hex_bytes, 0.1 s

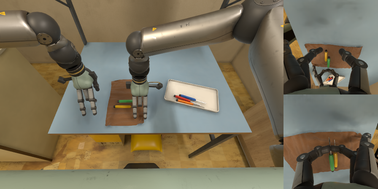R -7 538 333, 1 100 -8, 0 -8 -100, 0, tips 0 -9 129, 23 87 141, 0 5 131, -23 82 143. L -210 479 336, 14 99 0, -1 0 100, 43, tips 0 32 145, 23 -103 129, 0 -29 147, -23 -103 129. Base. Camera 572, 0 82 57, 100 0 0

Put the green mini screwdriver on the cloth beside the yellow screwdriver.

7C080683D800800800FFF800800800800800800800800800800800800800800800800800800A6D800800800800800800800800800800800800800800800
